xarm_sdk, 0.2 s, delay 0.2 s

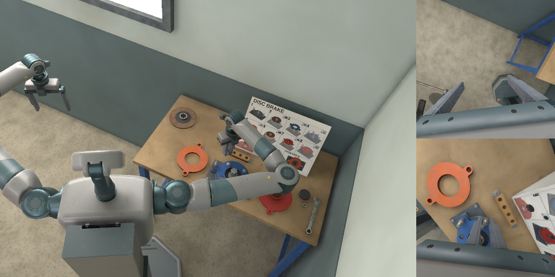R 431 -508 107, 1 -1 -100, 35 -94 1, 20. L 594 323 270, 0 0 -100, 0 -100 0, 128. Base. Camera -464 -218 1442, 59 -12 -80, -8 -99 8
right.set_servo_cartesian([431.4, -507.5, 107.2, 179.4, -0.2, 20.4])
right.set_gripper_position(136)
left.set_servo_cartesian([594.2, 323.3, 269.8, 180.0, 0.1, 0.1])
left.set_gripper_position(850)
base.move(0.0, 0.0, 0.0)

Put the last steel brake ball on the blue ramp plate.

right.set_servo_cartesian([331.3, -475.2, 96.0, 179.9, 0.2, 20.3])
right.set_gripper_position(116)
left.set_servo_cartesian([594.6, 323.3, 269.6, 179.9, 0.1, 0.1])
